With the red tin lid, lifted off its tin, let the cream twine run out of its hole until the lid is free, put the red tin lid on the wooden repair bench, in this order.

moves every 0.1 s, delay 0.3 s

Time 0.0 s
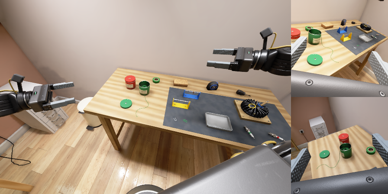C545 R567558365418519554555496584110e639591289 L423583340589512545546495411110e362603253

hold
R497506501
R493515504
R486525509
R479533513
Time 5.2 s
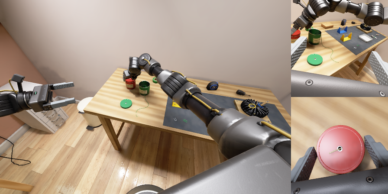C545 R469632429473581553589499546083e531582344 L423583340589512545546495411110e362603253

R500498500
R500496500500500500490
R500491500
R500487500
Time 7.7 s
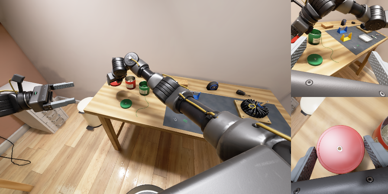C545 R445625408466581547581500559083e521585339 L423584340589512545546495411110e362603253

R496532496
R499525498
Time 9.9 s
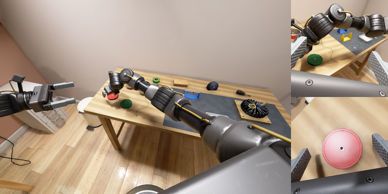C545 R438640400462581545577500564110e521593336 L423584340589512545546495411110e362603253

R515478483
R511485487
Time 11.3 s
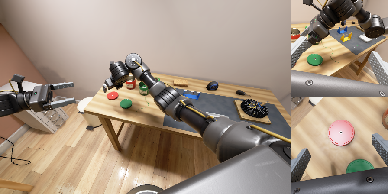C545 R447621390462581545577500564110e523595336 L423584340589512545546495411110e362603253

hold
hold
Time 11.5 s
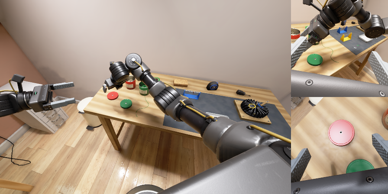C545 R447621390462581545577500564110e523595336 L423584340589512545546495411110e362603253

done
